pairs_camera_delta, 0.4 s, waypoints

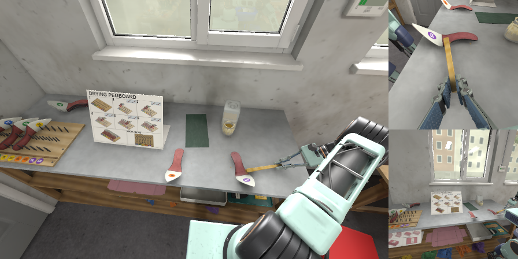R 435 182 812, -75 42 51, -18 -88 45, 13. Base. Head 6 49. Camera 763, 0 -66 -75

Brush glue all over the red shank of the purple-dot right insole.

position x=-32 y=+3 z=-3 rotation rx=+0.1 ry=+0.1 rz=-0.1 grip=-4 | base forward=+0 left=+0 turn_left=+0.0 | head pan=-0.2 tilt=-0.1
